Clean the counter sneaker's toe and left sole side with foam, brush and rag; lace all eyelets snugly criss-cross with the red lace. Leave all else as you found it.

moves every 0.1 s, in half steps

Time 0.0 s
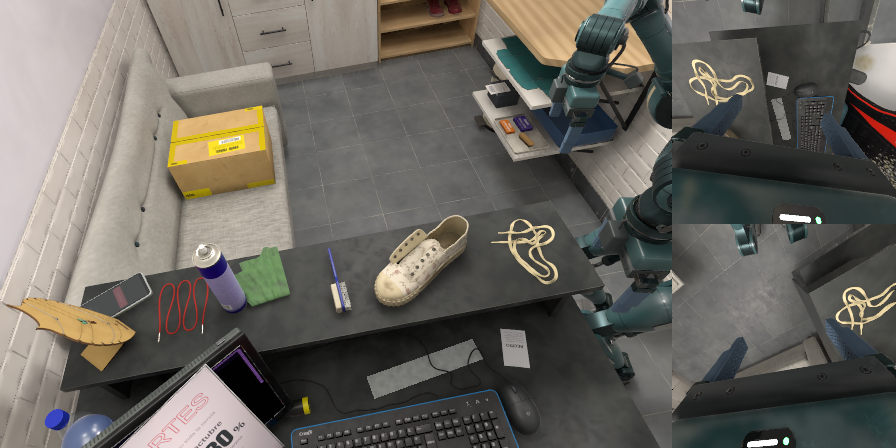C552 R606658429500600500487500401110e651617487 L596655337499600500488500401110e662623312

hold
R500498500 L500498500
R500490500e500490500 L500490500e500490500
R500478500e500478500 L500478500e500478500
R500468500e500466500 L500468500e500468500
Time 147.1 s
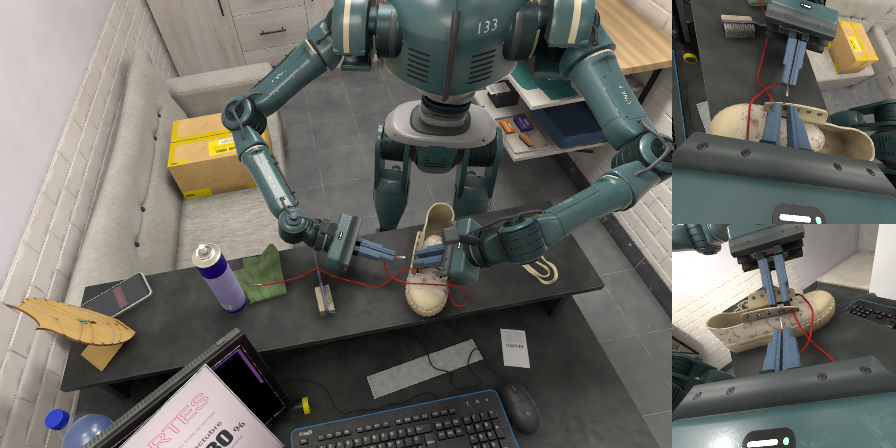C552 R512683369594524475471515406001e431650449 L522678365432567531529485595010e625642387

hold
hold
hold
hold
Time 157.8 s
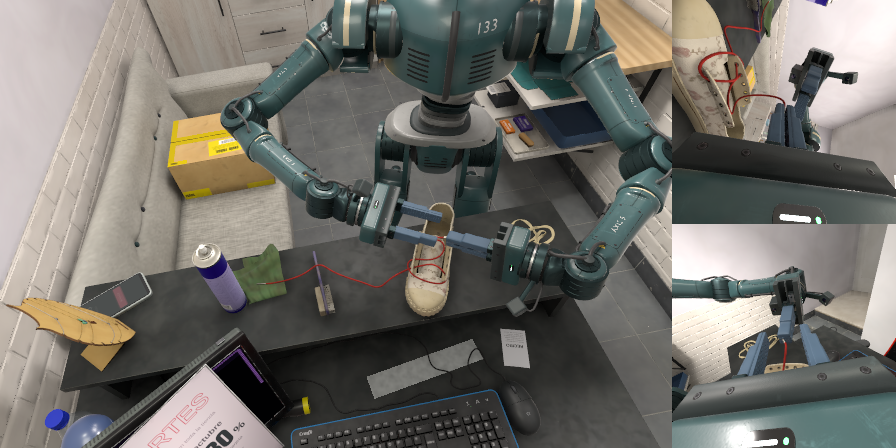C552 R531652363595513470470500405044e434644439 L535657363414513549487401504002e633648392

hold
hold
hold
hold
R506506501501492509500
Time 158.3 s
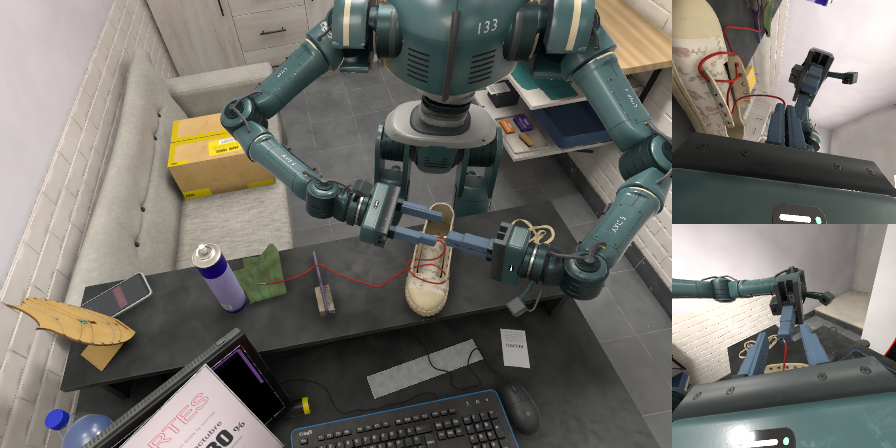C552 R531652363595513471470500405044e434644439 L535657363414513549487401504002e633648392

R510512500504484519500
R513514498504478524500
R510516498503480522500
R506520501503486515500
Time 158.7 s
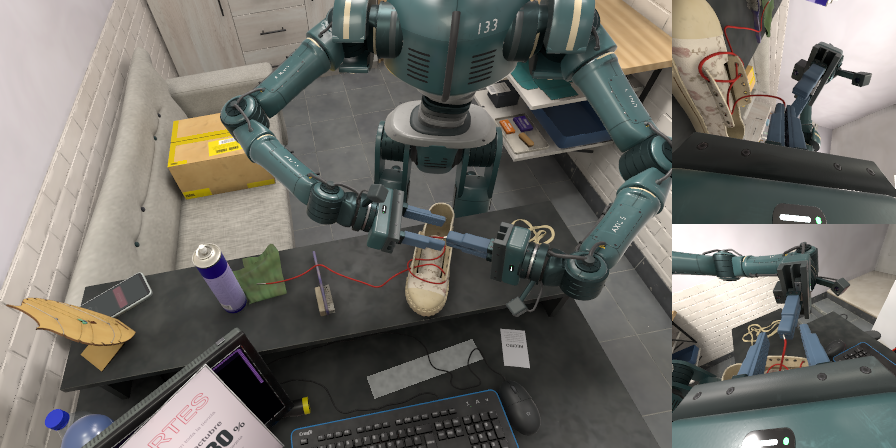C552 R534655363595529485485499401044e437638432 L535657363414513549487401504002e633648392

R499522503503494508500
R498514501
hold
hold
R500500500500500500460
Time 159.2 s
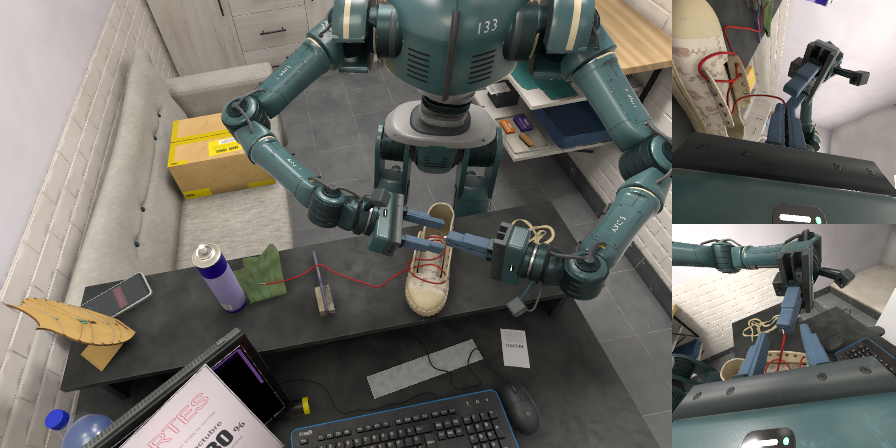C552 R534657363594531487486500401044e438637431 L535657363414513549487401504002e633648392

R500500500500500500460
R500500500500500500460
R500500500500500500465
hold
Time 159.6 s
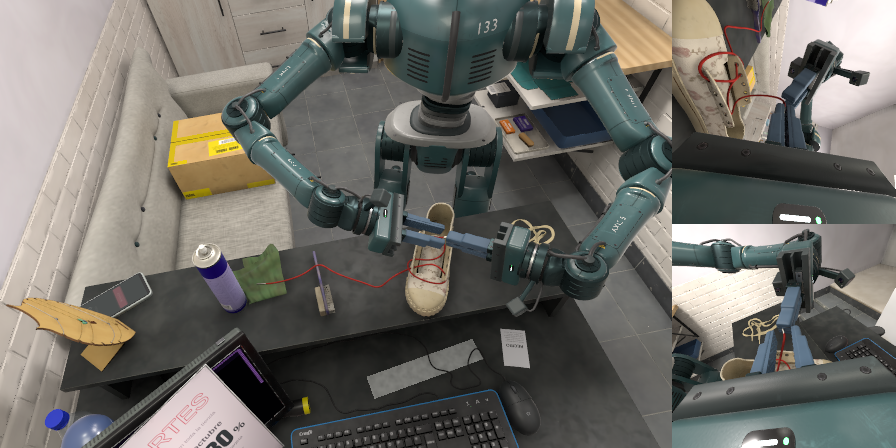C552 R534657363594531487486500401017e438637431 L535657363414513549487401504002e633648392

hold
hold
hold
hold
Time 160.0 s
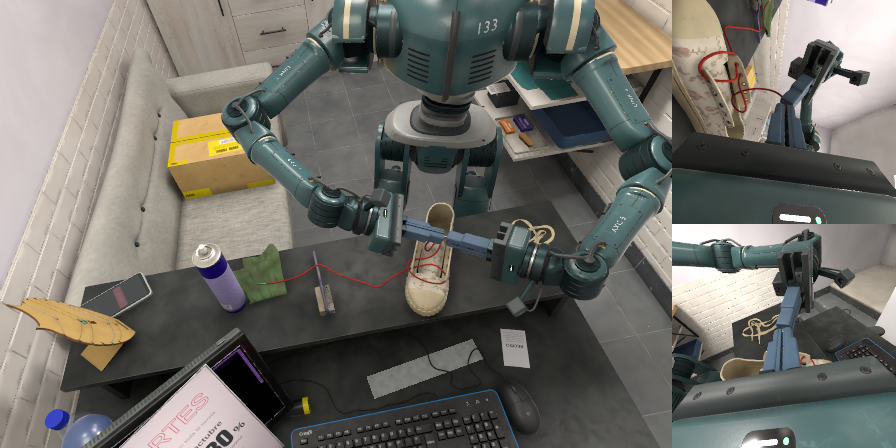C552 R533657363594531487486500401001e438637431 L535657363414513550487401504002e633648392

hold
hold
hold
hold
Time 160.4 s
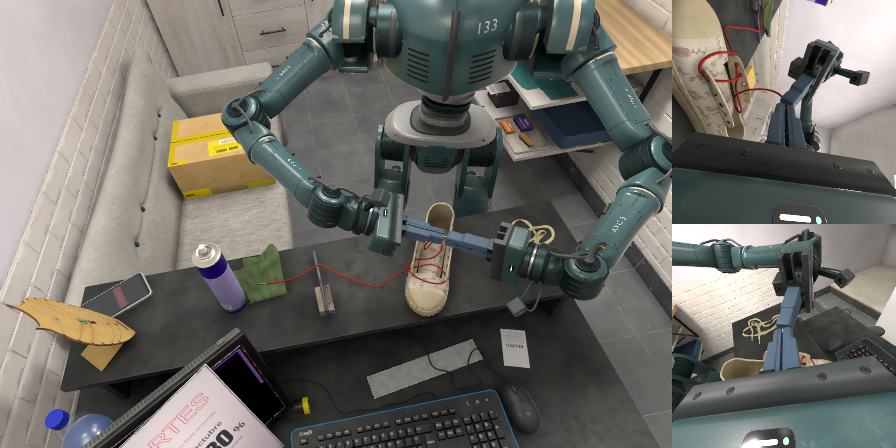C552 R534657363594531487486500401001e438637431 L535657363414513550487401504002e633648392

hold
hold
hold
L500500500500500500512
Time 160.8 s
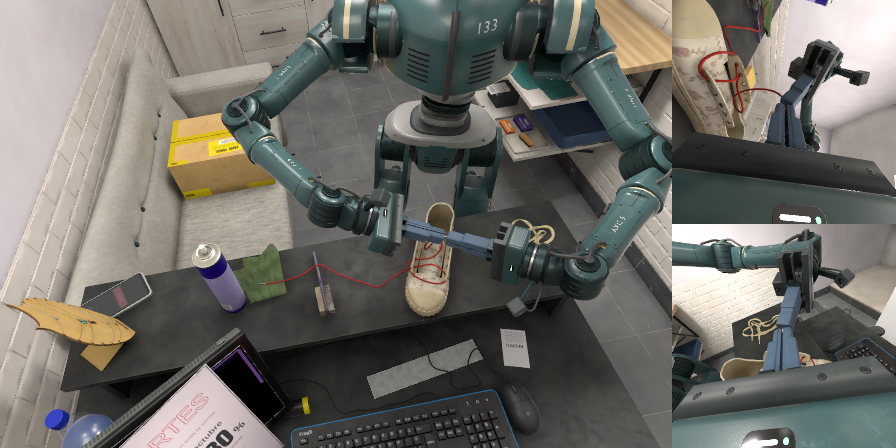C552 R533657363594531487486500401001e438637431 L535657363414513550487401504002e633648392

hold
hold
hold
hold
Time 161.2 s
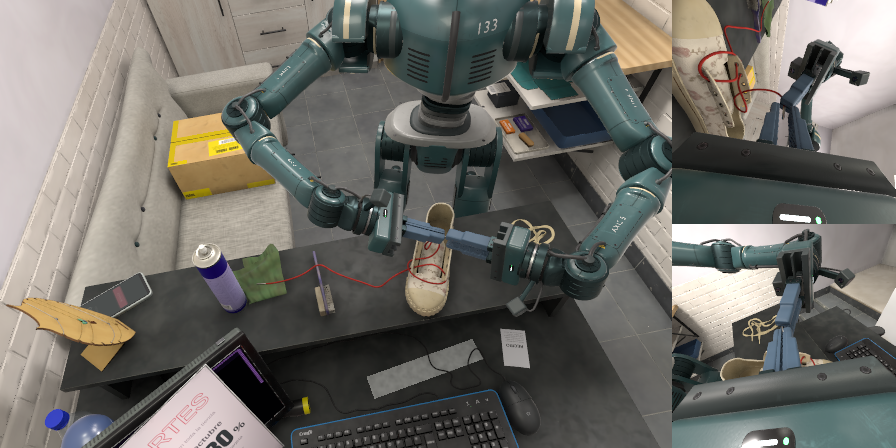C552 R534657363594531487486500401001e438637431 L535657363414513550487401504014e633648392

hold
hold
hold
L509500499500500500496
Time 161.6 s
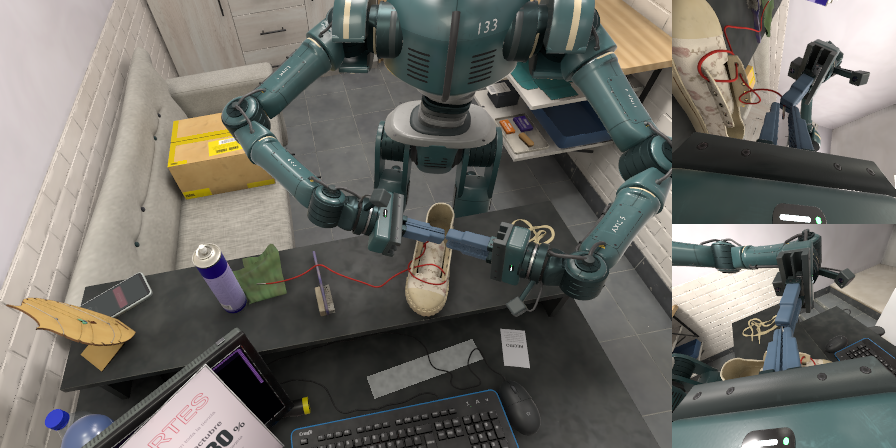C552 R533657363594531487486500401001e438637431 L535657363414513550487401504014e633648392

L528498498496500501500
R498502501502500503500 L537500497490502502500
R496508505507502514500 L526508499477506506500
R491514508513506523500 L511516502469506507500
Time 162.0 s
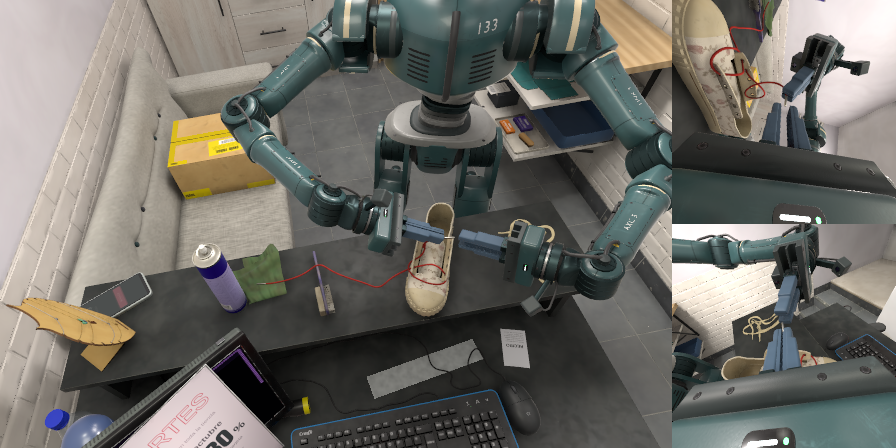C552 R533658363593534487486501401001e437635431 L540657362414515550488401510010e636648393

R490518510517508527500 L505518504464506508500
R488520511516508530500e498440490 L505518504464508508500
R488520511516508530500 L504518502464508508500e504496499
R490526510515508526500 L504518502464508508500
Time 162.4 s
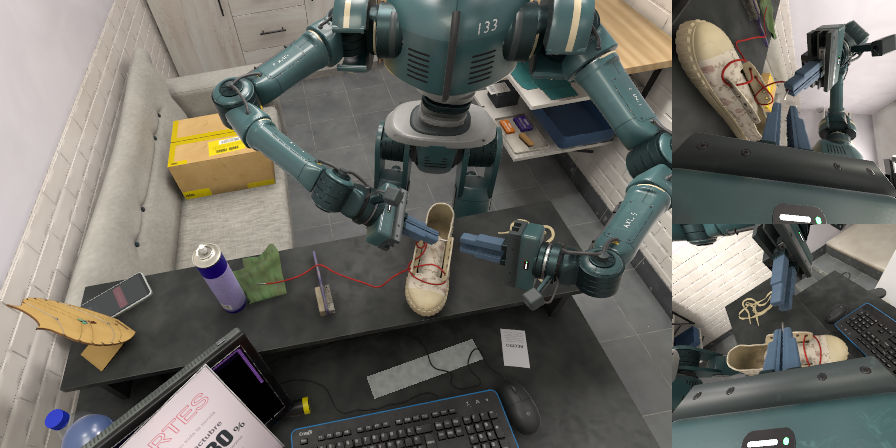C552 R531662366582556487478510403001e436624429 L541661363416524549497408539010e637648393

R491540508511506519500 L504516502462508509500
R495548506506502513500 L503518501464506508500
R499548503505500507500 L503518501464506508500
R504540499 L506518501464508508500
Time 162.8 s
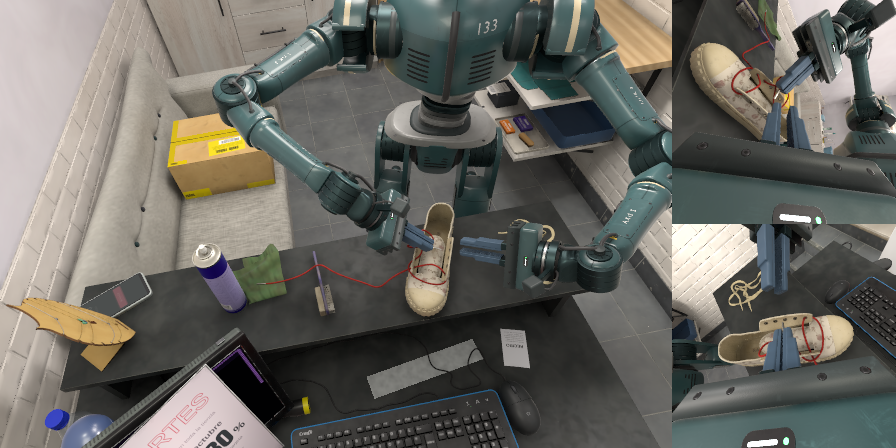C552 R529671367575565489475513404001e438623427 L542665363417530546504420560010e639649394

R509524499 L506518501464508508500
R509508499 L504516502464506508500
R506502498 L503516501464506508500
R502500499 L503518501464508508500
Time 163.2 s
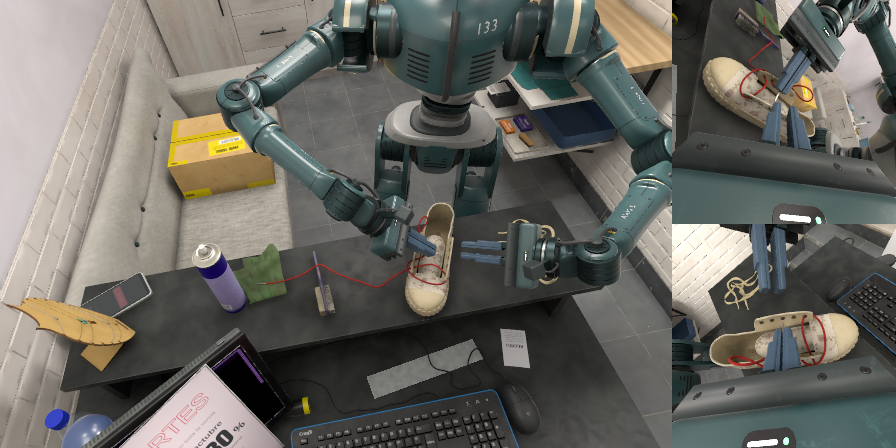C552 R531675366575565489474514404001e439624426 L543669363417538540513443581010e641650396

L503518501464508508500
L503516501464506508500
L506516501464506508500
L503518501464508508500
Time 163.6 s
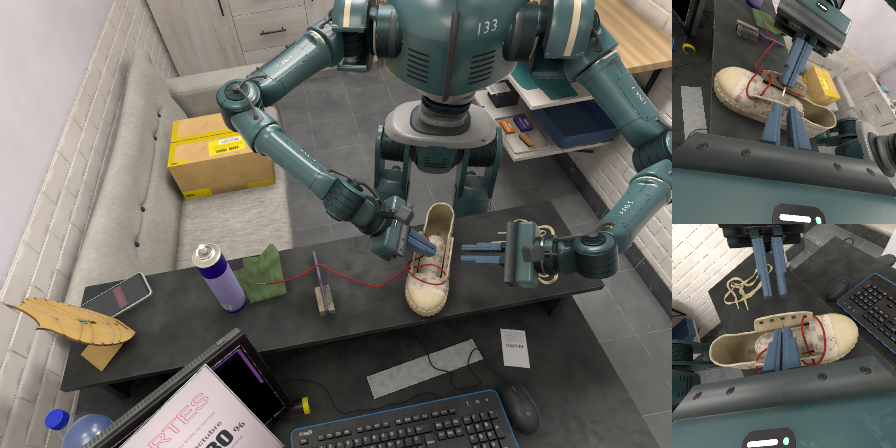C552 R531675366575565489474514404001e439624426 L544672363416542534521468592010e644651399

L495522503469508507500
L485526506477504506500
L477526509488502504500
L478522508
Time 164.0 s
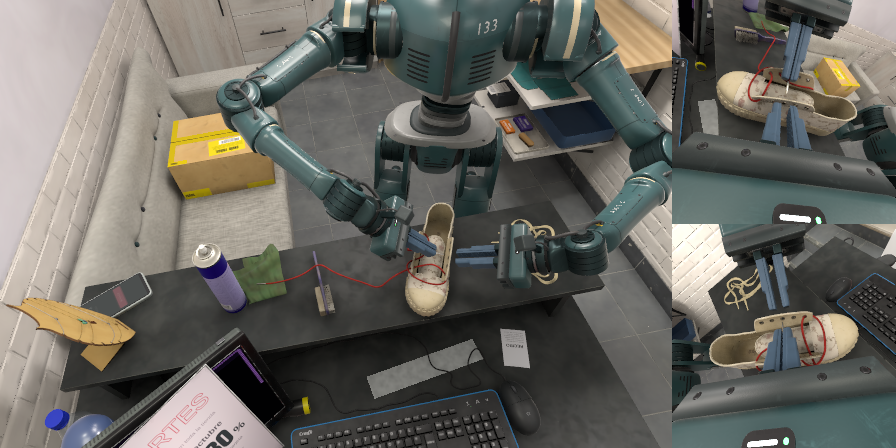C552 R531675366575565489474514404001e439624426 L541678365415544529526486596010e643654400

L488512504
hold
hold
hold
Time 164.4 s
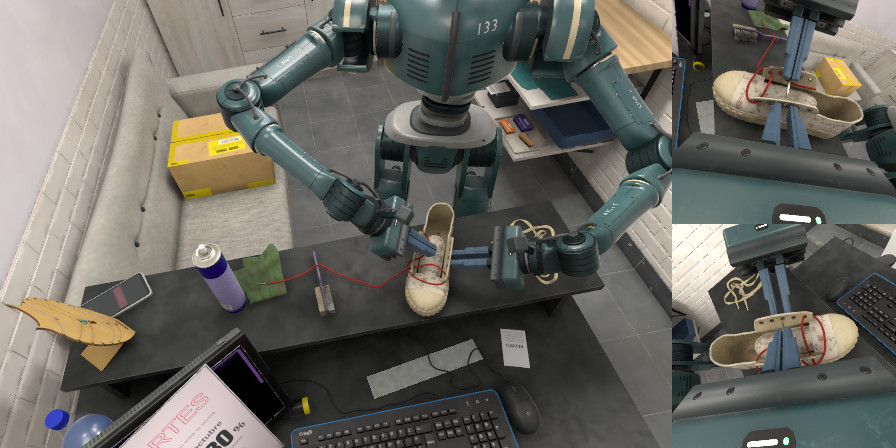C552 R531675366575565489474514404001e439624426 L540679365415544529526486596010e642655400

hold
hold
hold
hold
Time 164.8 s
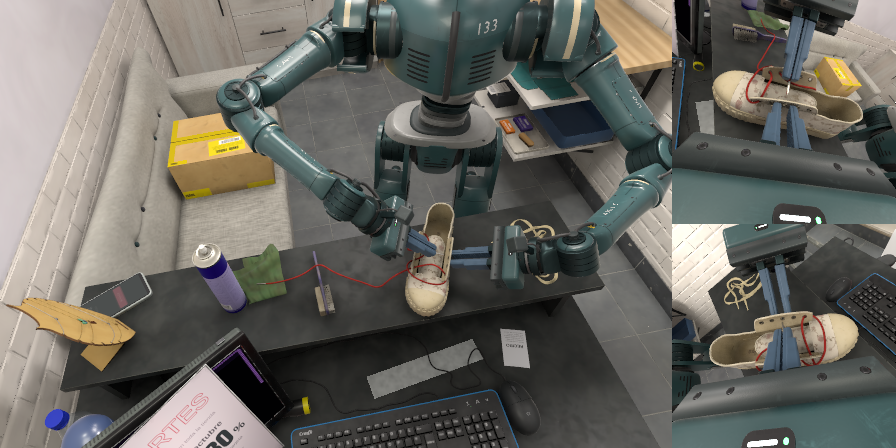C552 R531675366575565489474514404001e439624426 L540679365415544529526486596010e642655400

hold
hold
hold
hold
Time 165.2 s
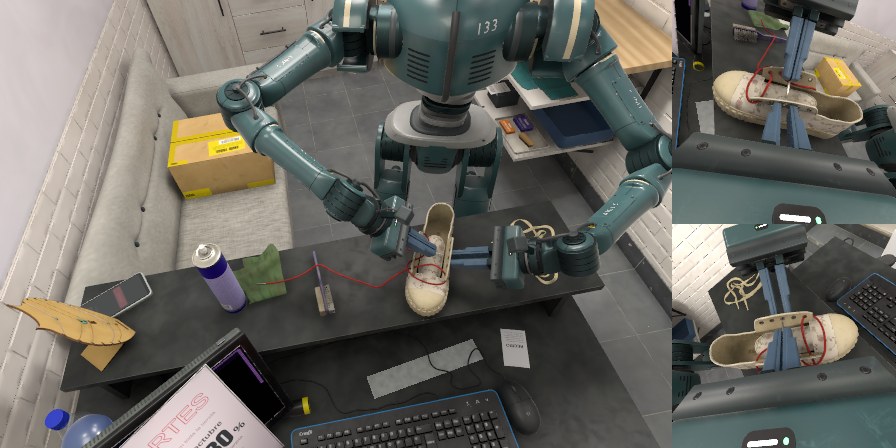C552 R531675366575565489474514404001e439624426 L540679365415544529526486596010e642655400

hold
hold
hold
hold
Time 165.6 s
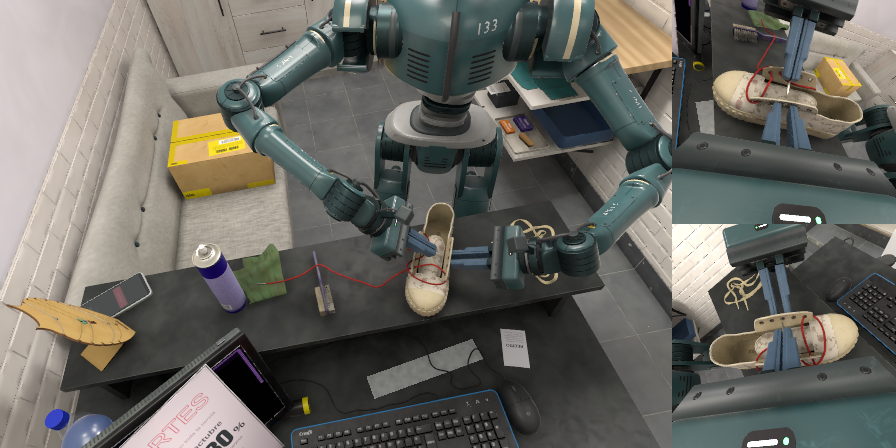C552 R531675366575565489474514404001e439624426 L540679365415544529526486596010e642655400

R503506501 L500504500
R504510499 L498506501
R506508498
R506504498
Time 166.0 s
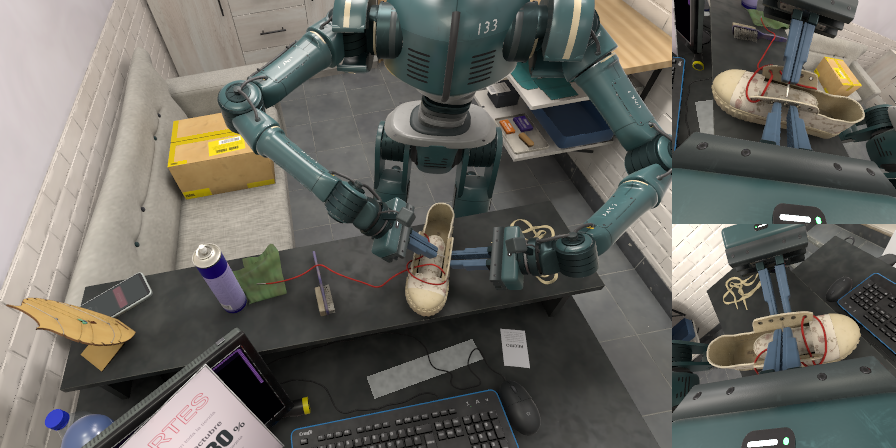C552 R532676366575565489475514404001e440625426 L539680365415544529526486596010e642655400

R506502498
R504502499
R504502499
R506502498
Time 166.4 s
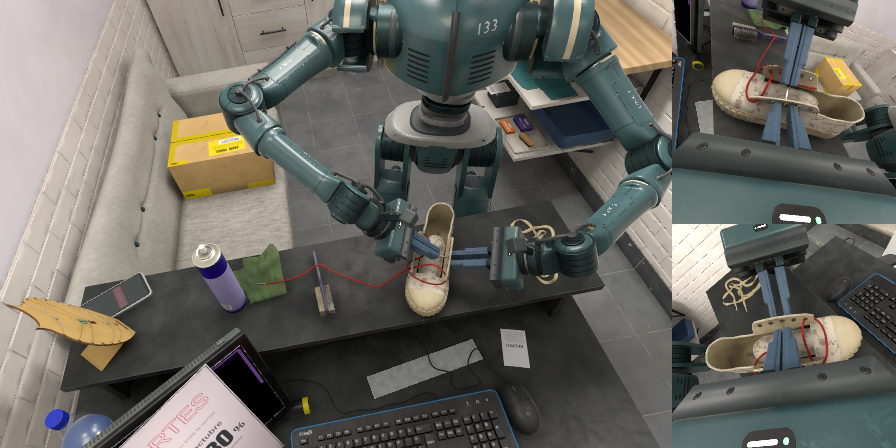C552 R533677366575565489474514404001e441625425 L539680365415544529526486596010e642655400

R506502498
R509502499
R512502499
R513502498
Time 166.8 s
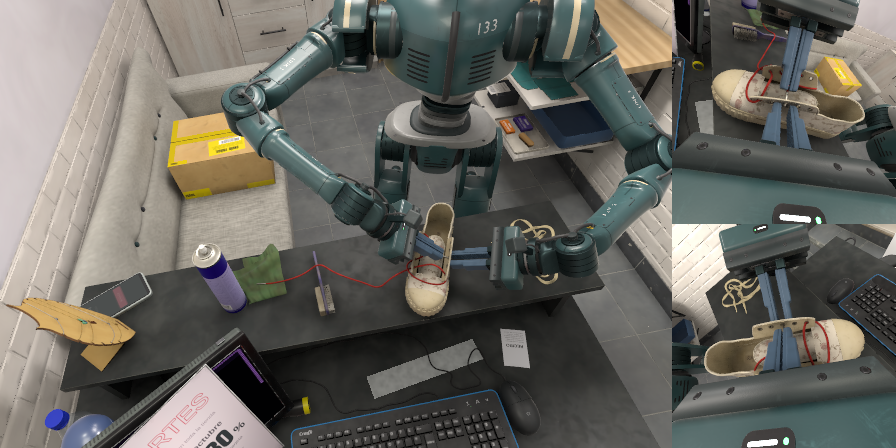C552 R535677366575565489475514404001e442625424 L539680365415544529526486596010e642655400

R512504496
R509504496
R508502497
hold
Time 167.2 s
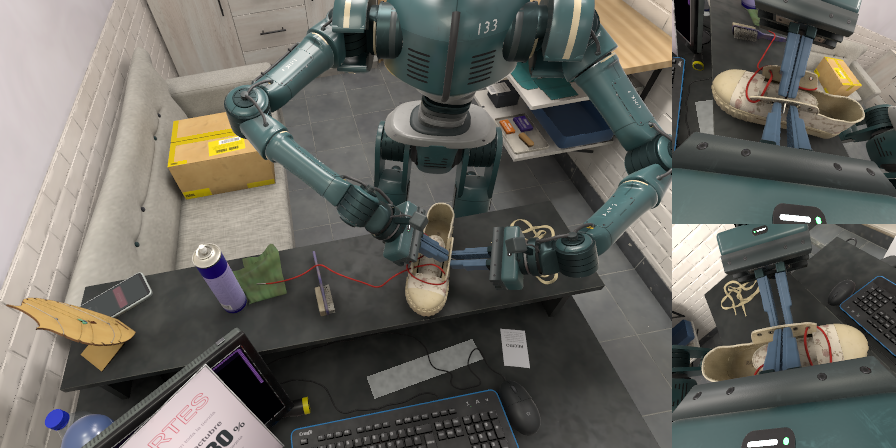C552 R537678365575565489475514404001e443626422 L539680365415544529526486596010e642655400

R502500499
L502500499500500500490
hold
hold
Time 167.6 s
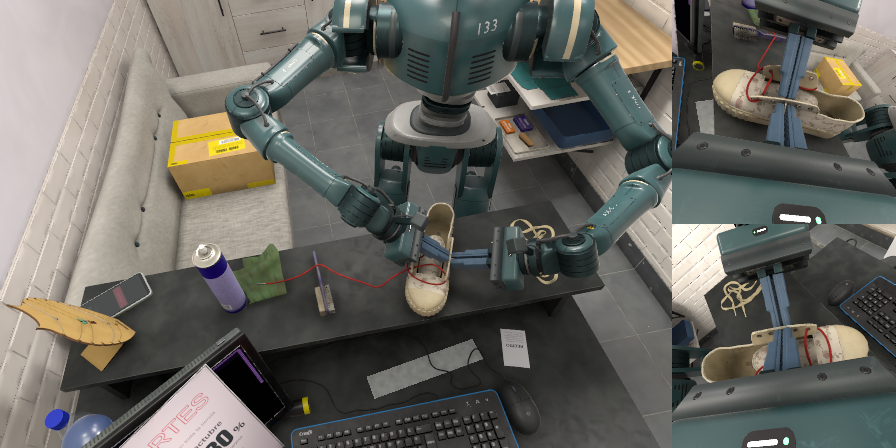C552 R537678365575565489474514404001e444626422 L540680365415544529526486596003e642655400

hold
R500500500
hold
hold
R500500500500500500513
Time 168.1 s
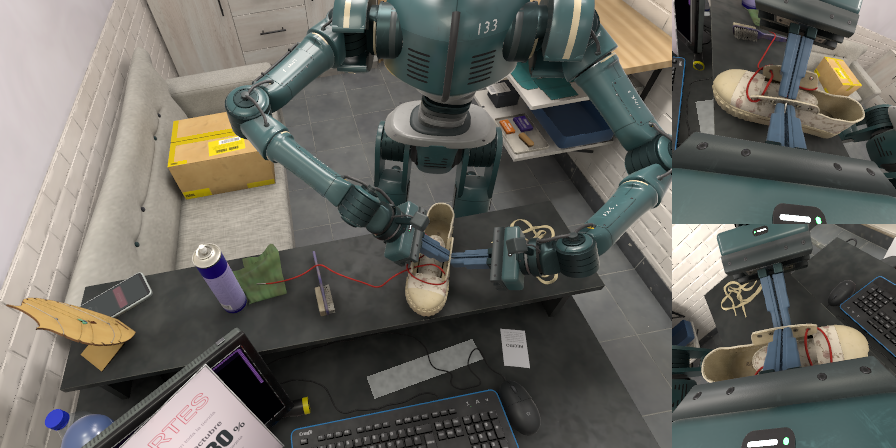C552 R538678365575565489475514404001e444626422 L540680365415544529526486596002e642655400

hold
hold
hold
hold
hold
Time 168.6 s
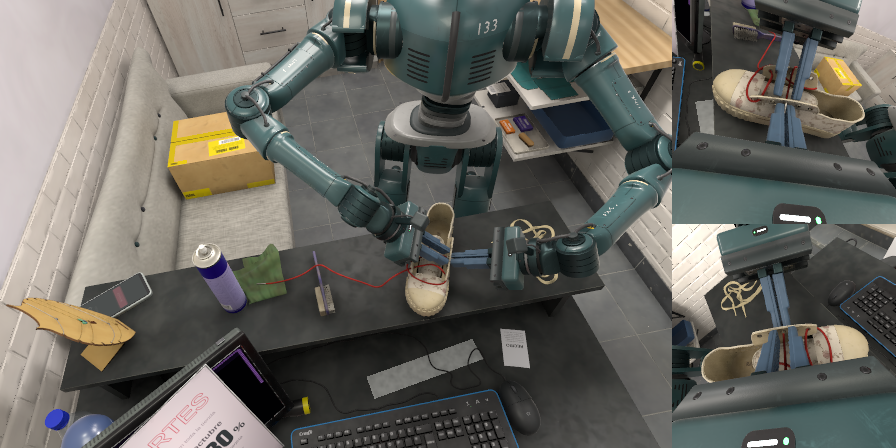C552 R538678365575565489474514404014e444626422 L540680365415544529526486596002e642655400

hold
hold
R501490502
R502474506
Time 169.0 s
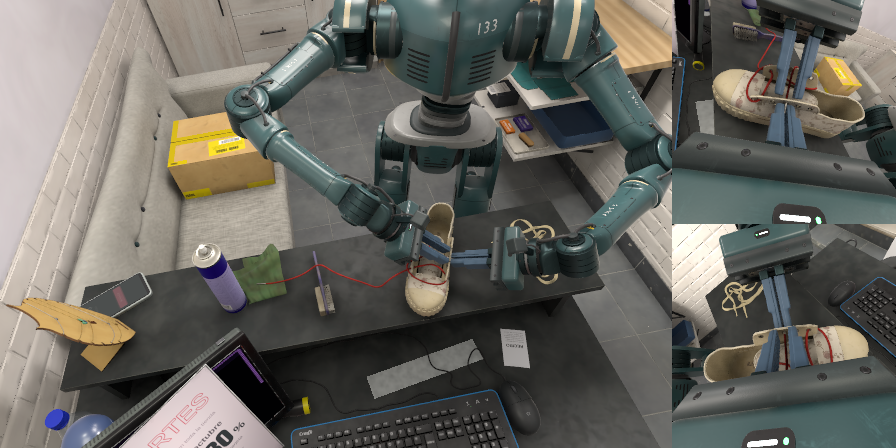C552 R538677365575565489475514404014e443625422 L540680365415544529526486596002e642655400

R510468515
R525476526e502472496
R533490526
R528502519
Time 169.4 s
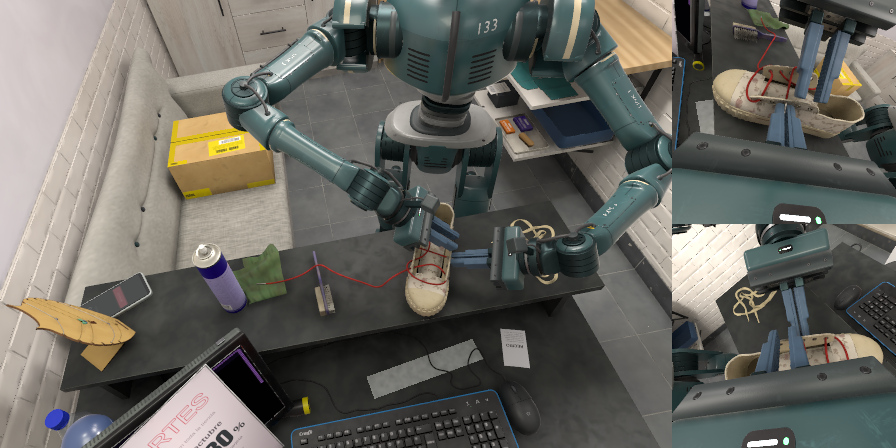C552 R543672370575565489474514404014e444620422 L540680365415544529526486596002e642655400

R517508510
R506508505
R501506502
R500506500
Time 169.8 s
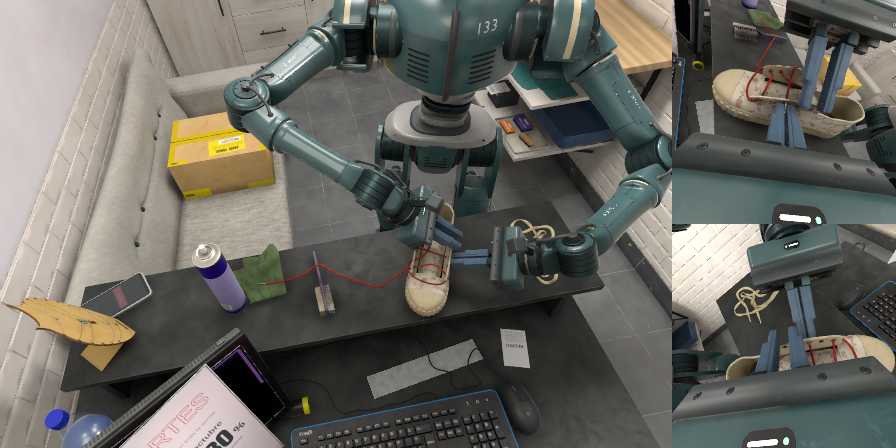C552 R544674371575565489474514404014e444620421 L540680365415544529526486596002e642655400

L504502499
L512504496
L518500495
L524492496
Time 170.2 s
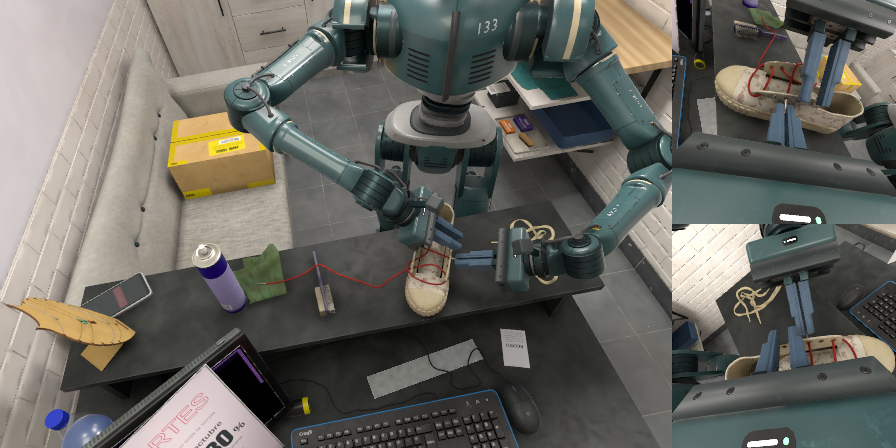C552 R544674371575565489474514404014e444621421 L542680364415544529526486596002e643655401

L519474496498500497500
L510448498495498493500
L502434499490498485500
L500436500486496476500
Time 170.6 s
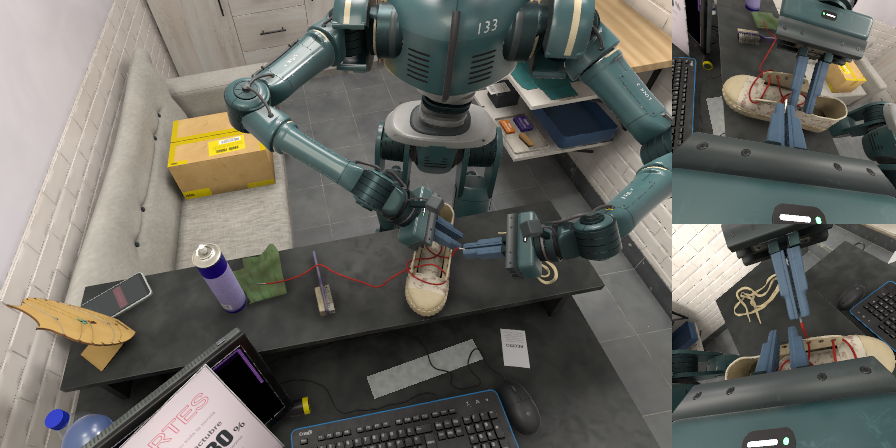C552 R544674371575565489474514404014e444621421 L544669364419553525523489597002e646649399

L499454498487496477500
L501478497
hold
hold
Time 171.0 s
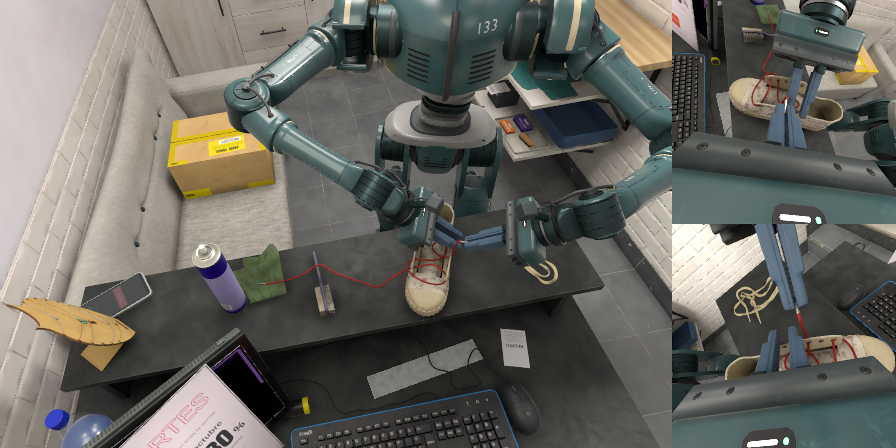C552 R544674371575565489474514404014e444621421 L545665364423560522521492597002e647644397

hold
hold
hold
L498502501
hold
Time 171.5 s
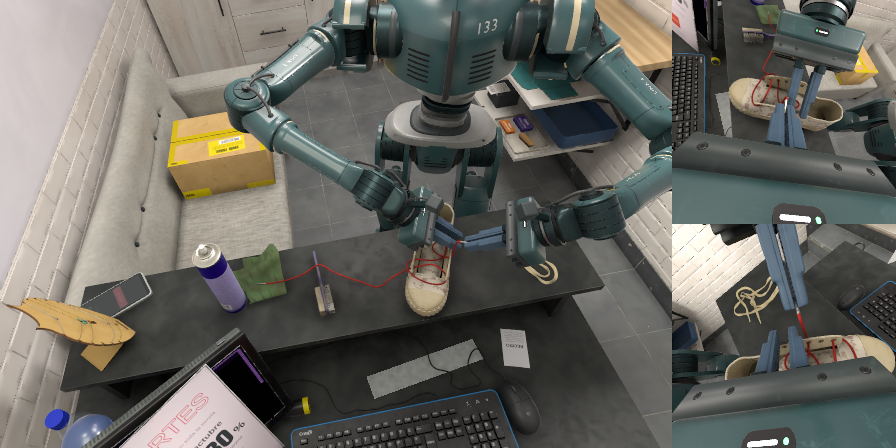C552 R544674371575565489474514404014e444621421 L544665364423559522521492597002e647644397

hold
hold
L500484500493498490500
L499466498486498480500
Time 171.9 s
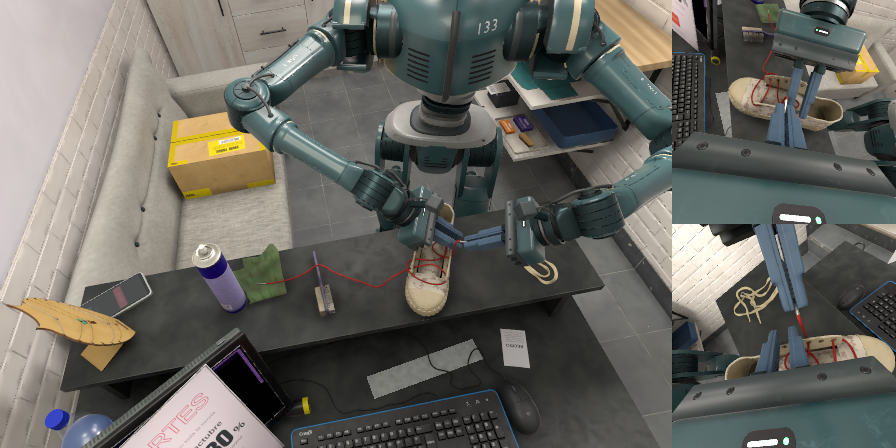C552 R544674371575565489474514404014e444621421 L544664364424562520520493598002e647643397

L499454498485496474500
L501452497483496473500
L502452496482496471500e487440477
L501450497483496473500
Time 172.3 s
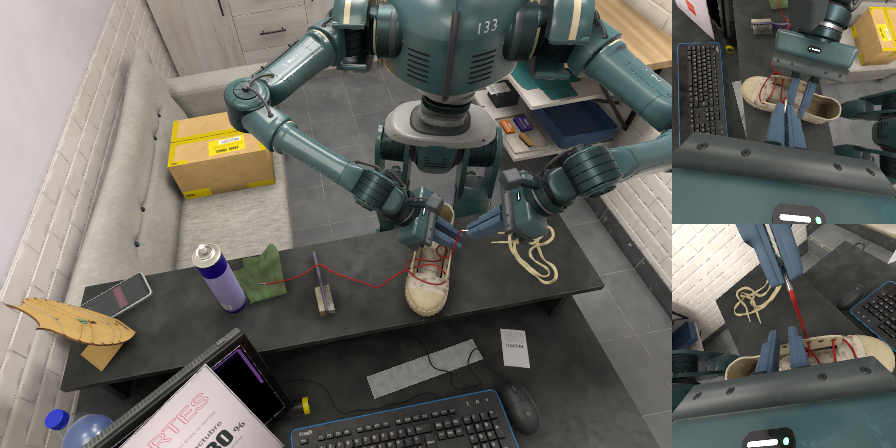C552 R544674371575565489474514404014e444621421 L545654364438578509517502599002e644631392

L500448500483496473500
L502450499482496474500
L502450499482496474500
L501450497483496473500
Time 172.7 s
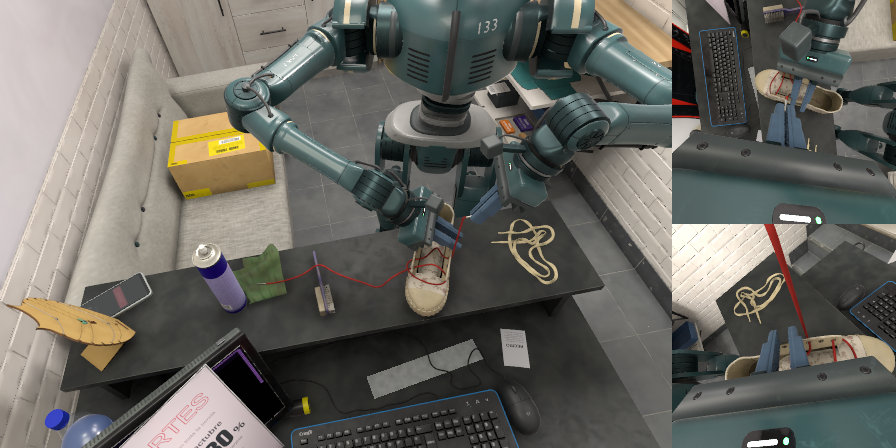C552 R544674371575565489474514404014e444621421 L545643364455589496515512598002e638619387

L501450497482496471500
L502450499483496473500
L503454498486496476500
L503464498489498481500
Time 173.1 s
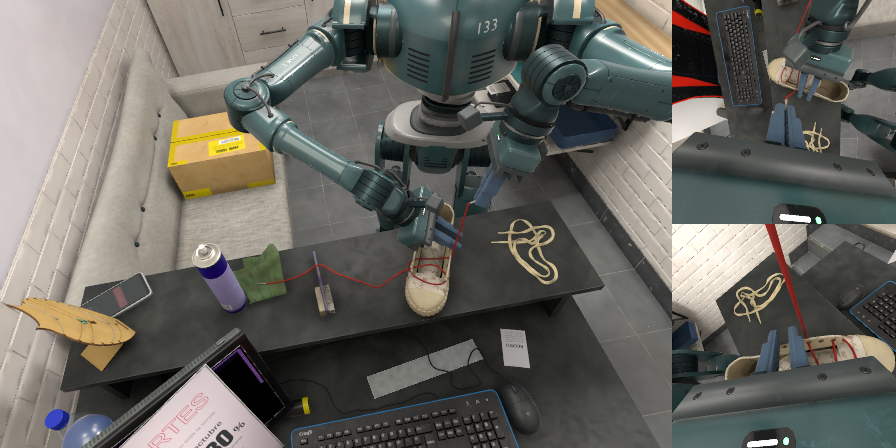C552 R544674371575565489474514404014e444621421 L545634363471594484515521597002e630608385

L502478499493498490500
L499492498
hold
hold
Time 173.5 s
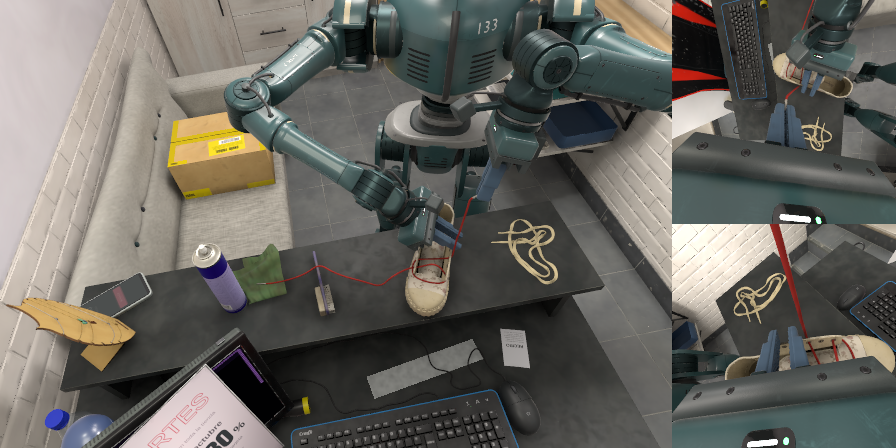C552 R544674371575565489474514404014e444621421 L545630363478595480515524596002e628605385

hold
hold
L502494499
R499498498499500498530 L502490499502500499500
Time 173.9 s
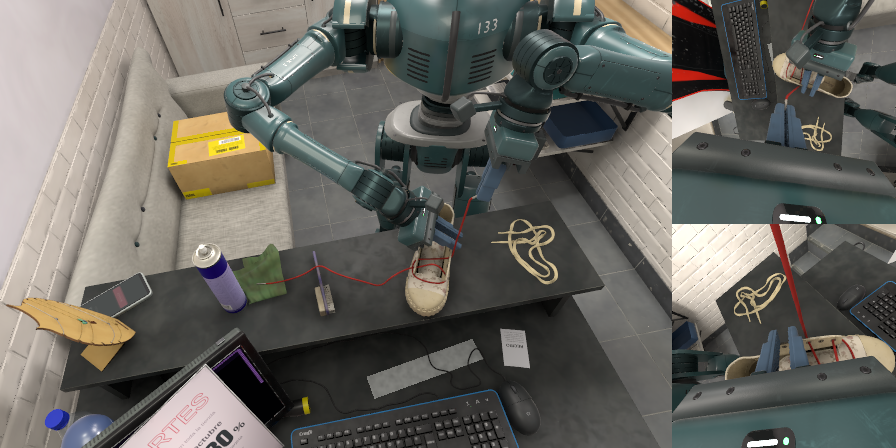C552 R544674371575565489474514404014e444621421 L545630363478595480515524596002e628605385

R495480496497502495500 L503500498513496501500
R492460491493502490500 L502518496523492506500
R478450489489504481500 L504528492531488506500
R463450492485506471500 L504530492533488506500
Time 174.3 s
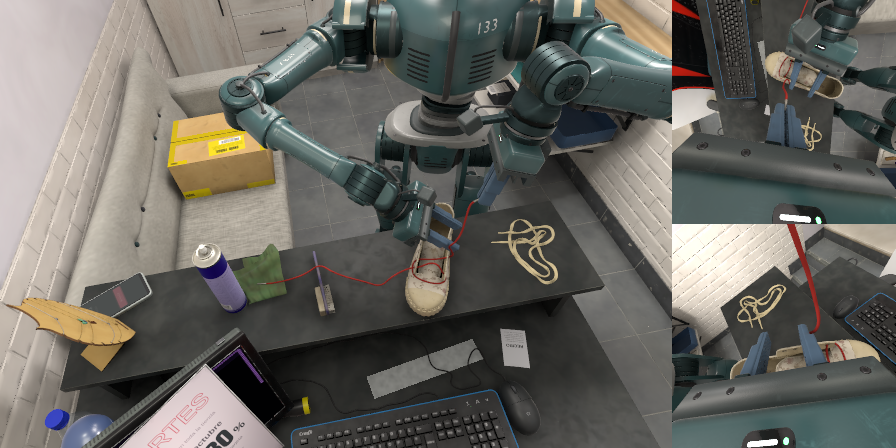C552 R542667369580558485474511404044e440622425 L546632362476597493510509599002e627607384

R451450493482506466500 L503530493533488506500
R451452493480506468500 L503528493533488506500
R458458492483504473500 L504526492532488507500
R468466493487504477500 L504526492532488507500
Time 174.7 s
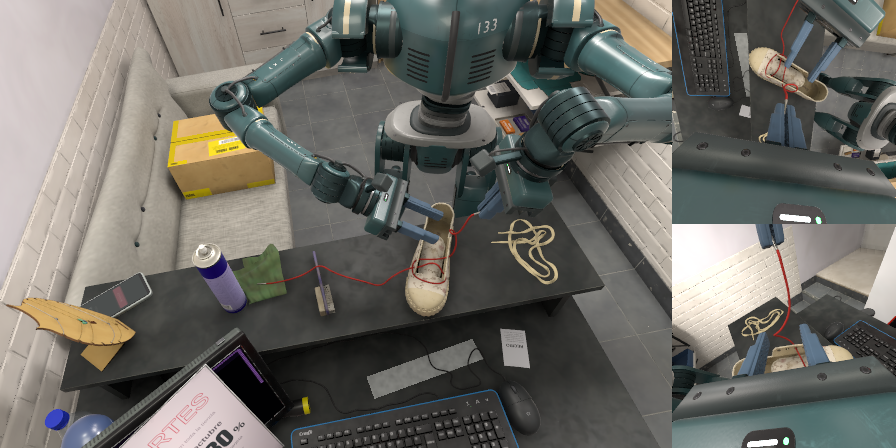C552 R532657368590536475472504404044e431632437 L547638360471595515501484599002e626613383

R481480496493502486500 L503528493533486506500
R494494499497500495500 L503526493533488506500
L503526493532488507500
L503526493531488506500
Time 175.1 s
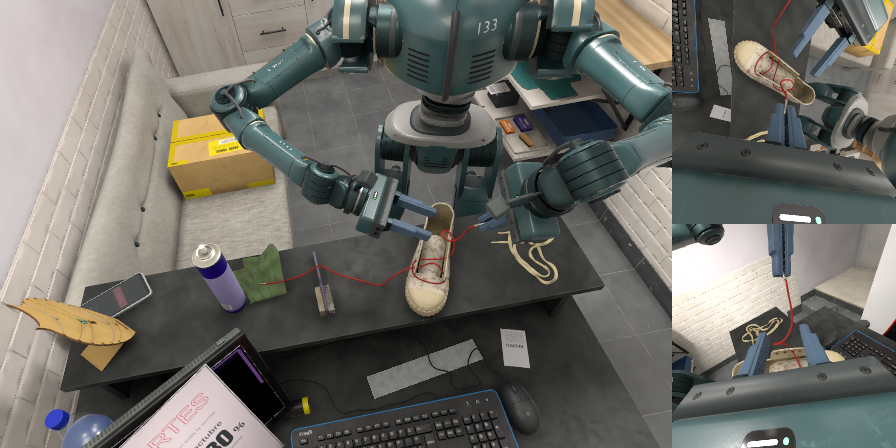C552 R529654367592529473471502404044e430635440 L547643359466588533494463593002e625619383

L503524493532488504500
L501522494533488506500
L499522498533488506500
L498520501532488507500
